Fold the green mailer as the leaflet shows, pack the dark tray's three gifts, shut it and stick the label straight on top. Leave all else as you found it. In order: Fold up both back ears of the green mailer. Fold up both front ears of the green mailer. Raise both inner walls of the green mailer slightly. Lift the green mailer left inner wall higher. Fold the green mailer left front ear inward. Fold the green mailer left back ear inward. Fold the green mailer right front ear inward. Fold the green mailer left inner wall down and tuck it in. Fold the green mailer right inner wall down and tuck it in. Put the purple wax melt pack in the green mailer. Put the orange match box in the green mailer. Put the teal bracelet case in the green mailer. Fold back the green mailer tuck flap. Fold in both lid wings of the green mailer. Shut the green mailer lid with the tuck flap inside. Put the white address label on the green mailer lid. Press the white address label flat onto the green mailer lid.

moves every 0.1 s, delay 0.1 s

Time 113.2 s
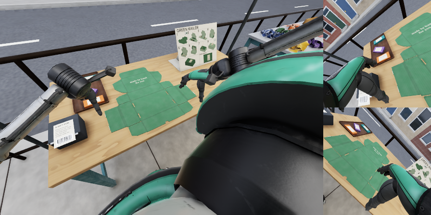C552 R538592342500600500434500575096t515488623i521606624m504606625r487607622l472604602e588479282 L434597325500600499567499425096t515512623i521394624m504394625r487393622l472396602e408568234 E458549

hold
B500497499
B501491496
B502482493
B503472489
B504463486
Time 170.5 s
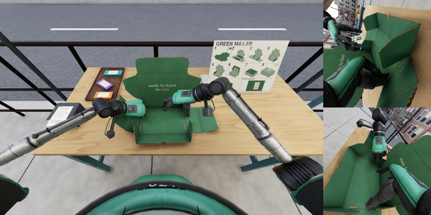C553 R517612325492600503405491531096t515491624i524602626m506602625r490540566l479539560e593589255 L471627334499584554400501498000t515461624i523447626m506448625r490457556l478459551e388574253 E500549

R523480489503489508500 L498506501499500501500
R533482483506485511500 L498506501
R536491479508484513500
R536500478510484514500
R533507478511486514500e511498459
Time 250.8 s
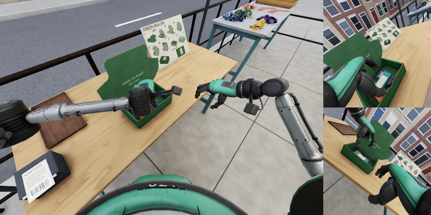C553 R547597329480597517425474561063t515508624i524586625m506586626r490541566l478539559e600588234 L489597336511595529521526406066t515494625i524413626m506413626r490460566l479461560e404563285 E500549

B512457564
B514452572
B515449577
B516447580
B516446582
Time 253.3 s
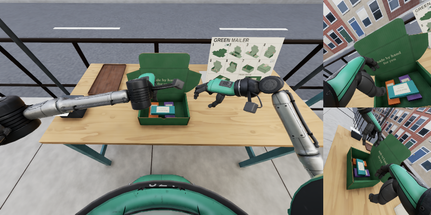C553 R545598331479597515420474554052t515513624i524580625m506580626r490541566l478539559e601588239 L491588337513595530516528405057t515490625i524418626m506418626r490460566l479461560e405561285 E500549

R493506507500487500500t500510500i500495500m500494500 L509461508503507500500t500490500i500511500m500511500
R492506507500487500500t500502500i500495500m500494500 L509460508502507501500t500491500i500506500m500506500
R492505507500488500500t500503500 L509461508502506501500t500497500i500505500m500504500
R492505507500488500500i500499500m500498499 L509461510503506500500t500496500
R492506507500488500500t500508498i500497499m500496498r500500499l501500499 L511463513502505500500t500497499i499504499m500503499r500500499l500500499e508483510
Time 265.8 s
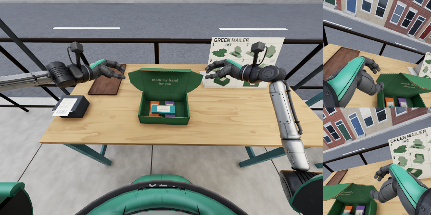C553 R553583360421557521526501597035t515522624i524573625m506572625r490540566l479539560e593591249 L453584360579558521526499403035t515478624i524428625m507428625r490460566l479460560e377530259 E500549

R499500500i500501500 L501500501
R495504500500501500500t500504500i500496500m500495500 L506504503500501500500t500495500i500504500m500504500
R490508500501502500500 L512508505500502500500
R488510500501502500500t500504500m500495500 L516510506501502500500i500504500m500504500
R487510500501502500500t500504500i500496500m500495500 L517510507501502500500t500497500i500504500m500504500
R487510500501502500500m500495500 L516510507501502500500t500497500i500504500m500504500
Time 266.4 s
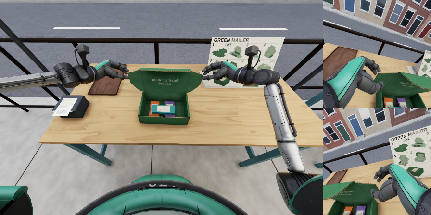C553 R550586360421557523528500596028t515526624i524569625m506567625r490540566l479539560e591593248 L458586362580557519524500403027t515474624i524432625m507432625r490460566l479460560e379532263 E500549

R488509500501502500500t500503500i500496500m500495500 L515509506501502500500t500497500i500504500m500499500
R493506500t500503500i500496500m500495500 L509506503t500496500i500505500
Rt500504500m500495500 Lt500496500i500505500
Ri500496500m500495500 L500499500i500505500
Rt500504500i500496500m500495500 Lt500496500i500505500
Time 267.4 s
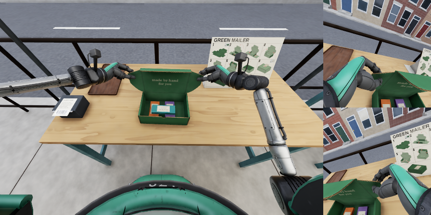C553 R546590360422557525530499595007t515536624i524557625m506557625r490540566l479539560e588595246 L463590364580557518521501402011t515464624i524446626m507431625r490460566l479460560e381537268 E500549

R497500492500514500500t500504500i500496500 L502501491500487500500t500496500
R496500489500517500500t500504500i500495500 L500500489500483500500t500496500
R495499488500517500500t500503499i499499500m500497499 L501498488500482500500t500496500
R494500488500518500500t501511495i498495497m500492496r500500498l500501498 L504499488500482500500t501497499i499504499m500502500
R492500488500518501500t503519491i497492495m499488494r500500497l501500497 L507500488500482500500t502489495i498508497m499506498r500500498l500500498
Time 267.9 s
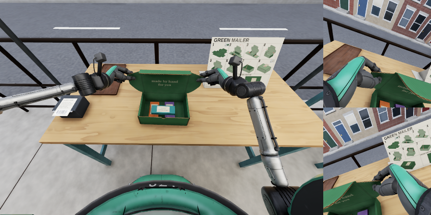C553 R545590357429557542551499586002t515540625i524553626m506559626r490540566l479539560e581600240 L464590361574558535542500409006t515459624i524445626m507431625r490460566l479460560e380546263 E500549

R489500487500518501500t503520491i498491496m499487494l501500497e470510485 L510500487500482499500t503482492i497513495m499510497r500500497
R486499487500517500500t504519492r500500497l501500497e476506488 L512500486500483499500t503482492l501500497
R484499488499517500500t505517493m499487494r500500497e479505492 L516500486500483500500t504485493i496514494m500507497r500500497
R481500490499517500500t506515494i498490496m499486493l500500498e479504497 L519500488500483500500t505487494i496515494r500500497l501500498
R478501492500517501500t507513495i497489495m499485492r500500497l500500498e479503502 L523501490500484500500t507489496i496517493m500508497r500500497l500500498
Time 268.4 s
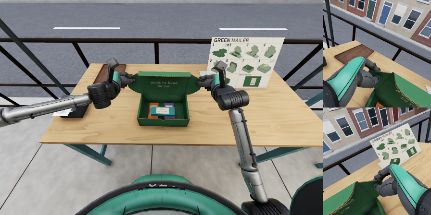C553 R542590351446557562576500566000t512545622i524554625m507559626r490540562l479539555e567605232 L466590355559557557570500428000t512452621i525444626m506436624r490460563l479460557e384553267 E500549

R476500495500517501500i497486494m499486493l500500498e480502508 L525500493500484500500t508491496i496518492r500500497l500500498
R477499498500517500500t505516493m499491495r500501497l500501498e481501514 L525500495500484500500
R477500499500515500500t503519492i497486494m499493497l500501498e485500516 L524501496500485500500r500499497l500499498
R481504491503508501500e503499504 L519506489503491500500e527523510
R486509483507501501500t498517493i496482493r500501498l500501499e521499488 L512510482507498500500t507492497i492518493l500499498e512526493
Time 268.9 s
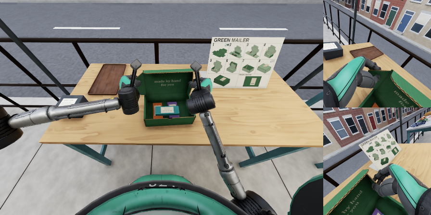C553 R534590349470557576593499537002t519542623i525561627m506556624r490541558l479540552e558605236 L474590352538557573588500453000t513451620i528443626m506436624r491460559l479460554e399562279 E500549

R491514477509498500500t497514494m500489495e526499475 L507514478509501500500e502525484
R492516477509497500500 L506516478509502500500t507490496i493521491m499504498r499499499l500499498e501523482
R493519480508497500500t497514494r499502499l500501499 L505520480508502500500t505489496i496523491e501522480
R493521483508496500500e509497468 L504523482508502500500e501522479
R493523484508496500500 L503526484508502500500t503488495i498521492m500502500r500498499e502521479
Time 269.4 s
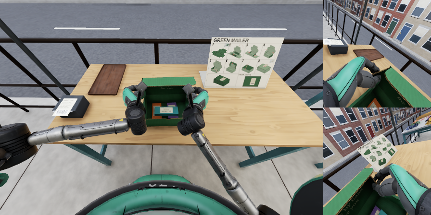C553 R532595340474545585594493533002t518543623i523562627m506557626r490542556l478541551e567605226 L476595343536544582590506457000t516454622i522441627m506439622r490459557l478458551e401574272 E500549

R493526485507497500500 L503528485507502500500e503521478
R493529486507497500500t497517492i498481494 L504530486506502501500t498485493i498519493m500503499e504520478
R494531487507497500500 L505531487507502501500e506520478
R496532488507498500500 L506532488507503500500e507520478
R498526492507499500500t497511495i497487495m499496498 L505530490506502500500e508520474
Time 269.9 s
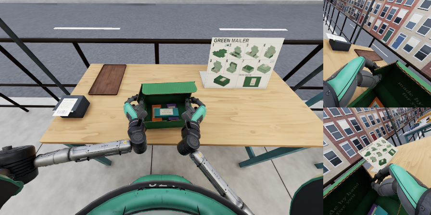C553 R531605333472531591594488533000t520548621i524557626m506552623r490543556l478542550e571602215 L475604336536530589590513459000t520452622i528438628m506438623r490457556l478458551e402584261 E500549

R500511498503499500500t498506497i498490496m500501500r500500501l501500501 L503518495501502501500e506513481
R501497503498499500500t499507497m500499500 L503505500496502502500
R501496503496500500500t499509497i498489496l500499501 L503501501495502501500
R501497502498500500500t499510496i497489496
Rt500512495i497488496m500498499
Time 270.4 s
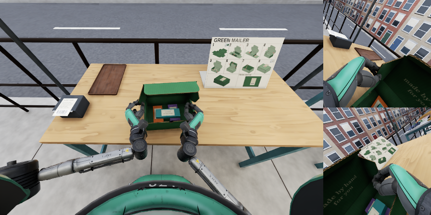C553 R530610331471528592593486533000t518548621i524555626m506549622r490543557l478542551e572602213 L476609334537526589590514459000t519452622i527439628m506438623r490457556l478458551e404589254 E500549

R500500500t500513494i497486495m500497498 L500500500500500500500
Ri497487495r500500499l500501500
Rt499512493m500497498 Lt501487493m500504498
hold
Ri497488495m499497499l501500500
Rt499510495i498489496m499498500l501500499
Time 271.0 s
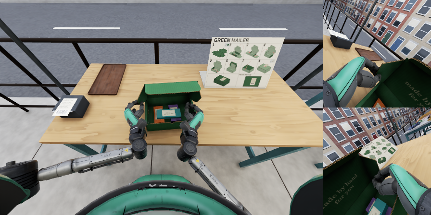C553 R530610331471528591593486534000t518549621i524555626m506548621r490543556l478542551e572602213 L475608334536526590591513460000t518452622i526441627m506438623r490457556l478458551e403589254 E500549

R501496502498500500500t498502499i499494498m500502502r500501498l500501498 L504501501497502502500
R501491503496500500500t497493502i500498500m501506503 L506499504493504503500
R500492503r500500501l500499501 L506499504493504503500
Rt497494501m500505502r500499503l501498503
R500499501r500498504l501498504
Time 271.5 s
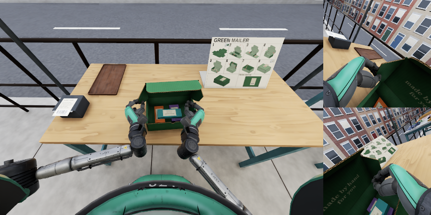C553 R530608332471532590593488534000t517546622i525555626m506550623r490544555l478543550e571602213 L476608335538532587589513457000t518453622i526441627m506438623r490457556l478458551e403588255 E500549

Rt498500499i499498499m500501500r500499503l501499503
Rt500510496i498494497m500496498r500499502 L500500500500500500500
Rt502518493i497491496m500492496l501500500 Lt502486494m500504499
Rt502518493i498491496m499492496r500501498l500501499
Rt502515493l500501498
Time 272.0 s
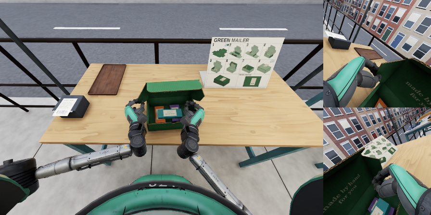C553 R530607332471532590593488534000t514545621i524551625m506553624r490542559l478540554e571602213 L476607335537532587589513457000t518453622i526441627m506438623r490457556l478458551e403588255 E500549

hold
Rt502509495i498495498m500495497r500500499 Lt501493497i497510497m500502499
Rt501494500i500506501m500505500r500499502l500500501 Lt500500499i500501500m500501500
Rt500478503i501518502m501516502r500497504l501498505 Lt500501500i500499500m500499500
Rt500473503i501518501r500499505l501497505 Lt500502500i500499500m500498500
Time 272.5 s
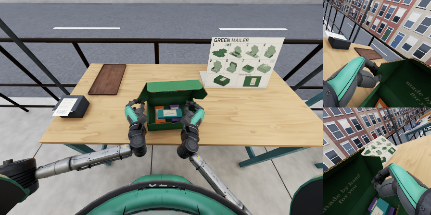C553 R530607332471532590593488534000t515545620i525553625m505555624r490542558l478541553e571602214 L476607335538532587589513457000t519453622i527439628m506437623r490457556l478458551e403588255 E500549

Ri500516501m501515502r500499504l501498506 Lt500502500i499498499m500498500
Rt500489501i499509500 Lt500503500i499498499m500497500
Rt500497501m500504500r500500502l500500502 Lt498513502i498489499m500491501r500501504l500501503
Rr500500502 Lt498520502i498487497m500485501
Ri500500499r500500502 Lt497519502i498488497m500487501r500502507l501502506
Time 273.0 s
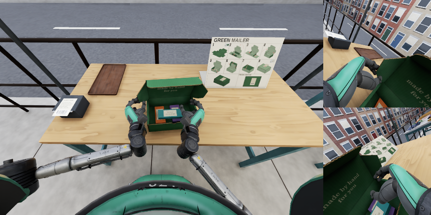C553 R530607332471532590593488534038t515520624i524573626m506572626r490541564l479539559e571602213 L476608335538532587589513456016t518461623i526430627m506430624r490458558l478459552e403588255 E500549

Rr500500502 Li497495497m500493501l500501503
Rt500501500i499499499m501500499 Lt499506500i497499498m500500501r500499503
Li498502499m500503500r500500502l500500502
R504497493499499500500 L499499497i499503500m500504500r500500502
R511492482499496500500 L498498493499500500500i499504501m501504500
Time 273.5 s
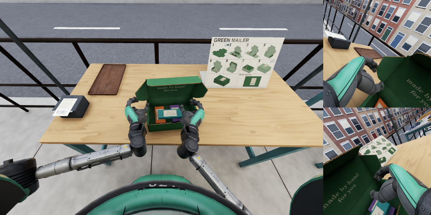C553 R530607332471532590593488534036t515521624i524572625m507572625r490540566l479539559e571602213 L476608335538532587589513456040t515478624i522422623m506423625r490459564l478460557e403588255 E500549

R519490479499492499500 L497497489499501500500i500505501m501504500r500501501l500500502
R525490486498487499500 L495495488499501500500i500505501m500504500r500501501
R527491494497484499500 L493492491498501500500
R526490499497483498500e559463501 L492490494496501500500i500504500m500501500
R526489503497483498500e559457508 L491489496496501500500i501503500l501501500
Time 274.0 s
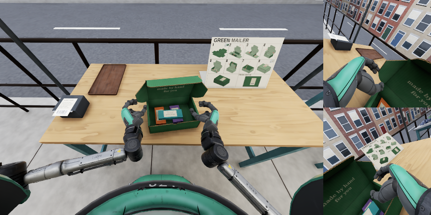C553 R540603325454536581584488553036t515521624i523572625m507572625r490540566l479539559e590592206 L473605330539535585588511455035t515478624i522428625m506428625r490460566l478460559e399586252 E500549

R528487507496483499500 L491489498495501500500
R529486511495483499500e550447517 L492489499495501500500i501499500
R530483516494483499500e543444518 L492488499494502499500
R523485514495487499500e529455516 L493490499
R511490508 L496494500498501500500
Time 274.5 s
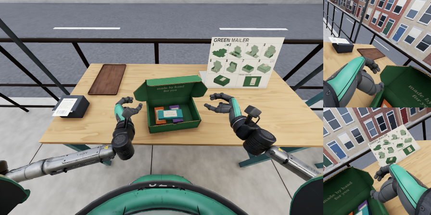C553 R554596330433543560563492577036t515521624i523572625m507572625r490540566l479539559e617567213 L469600329542542580587506452035t515478624i523429625m507428625r490460566l479461559e393581251 E500549

hold
hold
R501500500500500500500
R501500500
hold
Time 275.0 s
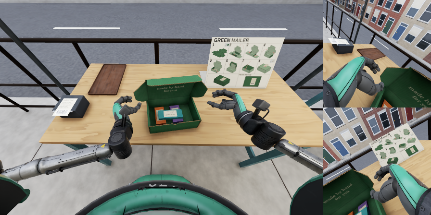C553 R556595331431543558561493579036t515521624i523572625m507572625r490540566l479539559e620561215 L469599329542543580587506451035t515478624i523428625m507428625r490460566l479461559e392579251 E500549

hold
R497500508497500498500 L498496502498505502500
R496499516494500495500 L497492504495511503500
R495497521494500494500 L496490506493514504500
R494497519495499495500 L498491507493514504500
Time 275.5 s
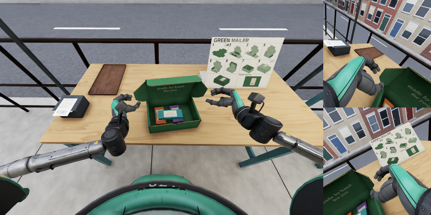C553 R554595335433549555561494579036t515521624i523572625m507572625r490540566l479539559e623557222 L468597330548548573582506443035t515478624i523428625m507428625r490460566l479461559e388576251 E500549

R491495517497498497500 L503489509495513503500
R489493514498498499500 L509488511497511502500
R488492514499498500500 L513489512498508502500
R488492513500497500500 L514491513499505501500e506501514
R492495508 L509495509e505501510
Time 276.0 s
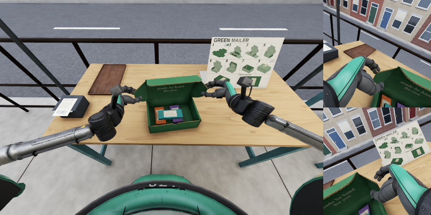C553 R549592343432553551558496581036t515521624i523572625m507572625r490540566l479539559e622559234 L472592335558555560569505428035t515478624i523428625m507428625r490460566l479461559e384568253 E500549

R497498503 Le502500504
hold
hold
hold
R500500500
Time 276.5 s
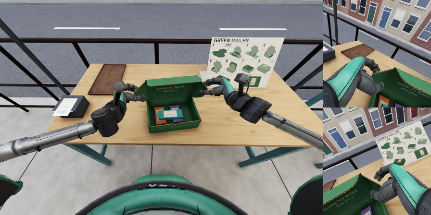C553 R547591344432553550557495582036t515521624i523572625m507572625r490540566l479539559e621561236 L474591336559555559568505427035t515478624i523428625m507428625r490460566l479461559e385568256 E500549

Rt500505500i500497500m500496500 Lt500496500i501503500m500505500
hold
Ri500497500m500496500 Li500503500m500505500
Rt500504500i500497500m500496500 Lt500497500i500504500m500505500
Ri500497500m500496500 Lm500505500
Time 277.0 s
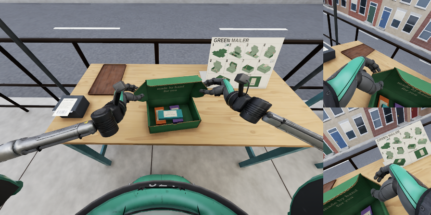C553 R547591344432553550557495582028t515526624i523569625m507568625r490540566l479539559e621561236 L474592336559555559568505427027t515474624i524432625m507433625r490460566l479461559e385568256 E500549

Rt500504500i500497500m500496500 Lt500497500i500503500m500505500
Rt500504500i500497500m500496500 Lt499497500i500504500m500505500
Rt500504500i500497500m500496500 Lm499500500
Rt500504500i500497500m500496500 Lt500497501i500504501m500499500
Rt500504500i500497500m500496500 Lt500497501i500504501
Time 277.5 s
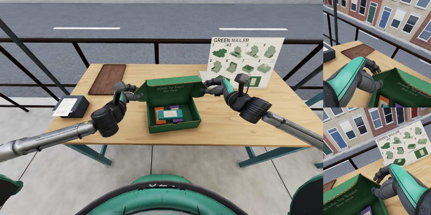C553 R547591344432553550557495582017t515532624i523564625m507562625r490540566l479539559e621561236 L474592336559555559568505427018t515470624i524437625m506438625r490460566l479461559e385568256 E500549

Rt500504500i500497500m500496500 Lt500496500i500505500
Rt500504500i500496500m500496500 Lt500494500i500507500
Rt500504500m500496500 Lt500494500i500502500
Rt500504500i500496500m500495500 Lt500495500i500500499
Rt500504500i500496500m500495500 Lt500495500
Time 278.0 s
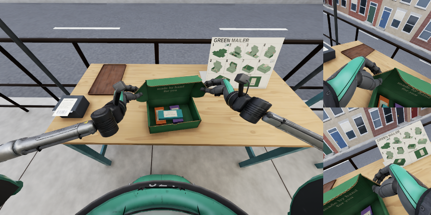C553 R547591344432553550557495582005t515537624i523559625m507556625r490540566l479539559e621561236 L474592336559555559568505427009t515464625i524442626m507437626r490460566l479461559e385568256 E500549

Rt500504500i500496500m499500500 Lt500495500
Rt500499500i500496500 Lt500497500i499501500m500501500
Ri500496500 Lt501492497i499506499m500506498r500500499
Rt500508497i499498499m500495498 Lt502483492i498511497m499511496r500500497l500499498
Rt502521492i498493497m500490496r500500497l500501498 Lt503474486i497515494m499514493l501500497
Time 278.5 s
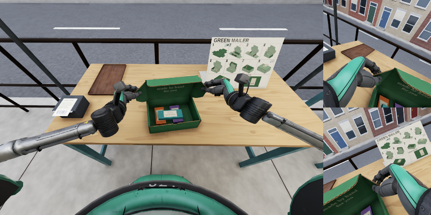C553 R547591344432553550557495582003t515537625i524555626m506555625r490540566l479539559e621561236 L474592336559555559568505427000t515457624i524442625m507440625r490460565l479461559e385568256 E500549

Rt503531486i497489494m499486493l501500497 Lt503474486i497515493r500500497l501500497
Rt504531485i497486493m499486492r500500497l501501497 Li497515494m499511495r500500497l501500498
Ri498487494r500500497l501501498 Lt504475487r500500497l500500498
Rm502486492r500500497l500500498 Lr500500497l500500498
R497500500500502500500r500500497l500500498 L500500501500499500500r500500497l500500498
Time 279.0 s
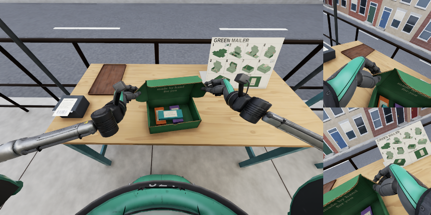C553 R547591344432553550557495582000t514541624i523554624m502553624r490541562l479540556e621561236 L474592336559555559568505427000t515455623i523444625m505442624r490460561l479461555e385568256 E500549

R490500500500504500500r500500497l500500498 L497500504500497500500
R484499501499506500500 L496500506500495499500r500499498l500499498
R481499501499507501500t501530485r500501497l500501498e484527510 L495501507499494499500
R480499501499508501500 L496501508499494499500
R479499502500507501500 L497501509499494500500i497516493r499499499l500499499
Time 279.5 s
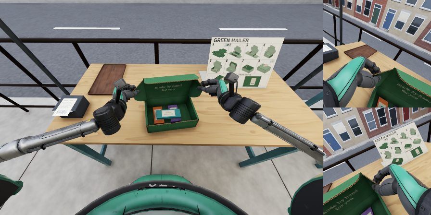C553 R543591345438554557565496576000t517541624i524554625m509553625r490541558l479540553e617570238 L471591339555555563574504433000t515455623i523443625m505443624r491460558l479460552e386569257 E500549

R479499502500507501500m496485492r499501499l500501499 L498501509500494500500
R479499502500506501500 L498501509500494499500
R478500502499506501500 L498501509499494499500r500499499l500499499
R478500503499506501500t501529486r500501499 L499501510499495499500
R477500503499506501500e473519515 L500501510499495499500
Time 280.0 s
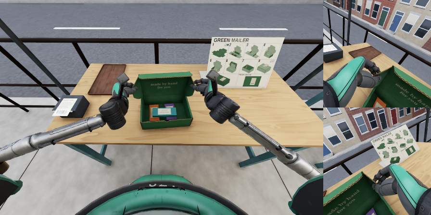C553 R535591347447554565576497565000t517541624i524556625m504553625r490542556l478542551e605584243 L469591343547555569581503442000t515456623i522442626m505444624r490458557l478459551e390572260 E500549

R477500503499506501500e473517516 L500501510499495499500t503475487i498518492m500509496r500498499
R478500504499506501500i497484493e473515515 L501501509499494500500
R479500503499505501500 L503501508499494500500
R482500502500503501500 L508500506500494499500t501475487m500508496
R485499501500502501500t498527487i496484494 L512500503500493499500
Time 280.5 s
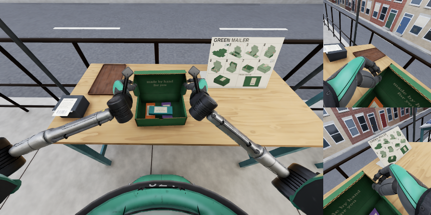C553 R528590349457555571585497553000t518542624i525558625m504553625r490543556l478542551e591592250 L467591347538556574588503452000t517456623i524441626m506444624r490457556l478458551e395576263 E500549

R487499501500502501500 L515500501499493499500e523510515
R487499501499502501500 L517500502499493499500t499476488
R487499501499501501500 L517500502499494499500
R487499502500501502500 L517499502500494499500
R488500501500500502500t496526487i496481492m502483490 L515500502500496499500t501475486i497520492m500512494e522510506
